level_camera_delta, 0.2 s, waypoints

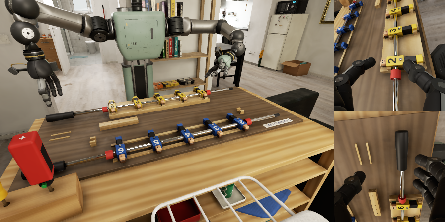R -462 273 640, 3 100 1, -33 1 94, 79, tips 0 -49 145, 23 48 147, 0 48 147, -23 47 147. L 233 284 941, -73 50 -47, -31 37 87, 43, tips 0 31 145, 23 -102 129, 0 -30 146, -23 -103 129. Base. Camera 424, -1 47 88, 100 2 0

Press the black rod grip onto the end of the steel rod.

done
